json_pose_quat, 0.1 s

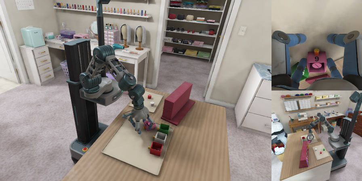R 496 -222 37, 12 15 -98, -12 98 14, 77, tips 0 -46 157, 46 0 157, 0 50 158, -50 0 158. Base. Camera 765 -961 744, -35 79 -50, 90 43 5
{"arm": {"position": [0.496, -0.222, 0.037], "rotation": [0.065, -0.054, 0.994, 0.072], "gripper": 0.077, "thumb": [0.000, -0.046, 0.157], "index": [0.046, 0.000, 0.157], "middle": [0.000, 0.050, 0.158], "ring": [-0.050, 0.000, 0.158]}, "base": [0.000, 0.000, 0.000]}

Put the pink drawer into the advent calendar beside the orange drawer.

{"arm": {"position": [0.496, -0.221, 0.039], "rotation": [0.066, -0.054, 0.994, 0.074], "gripper": 0.062, "middle": [0.000, 0.043, 0.157], "ring": [-0.043, 0.000, 0.158]}}
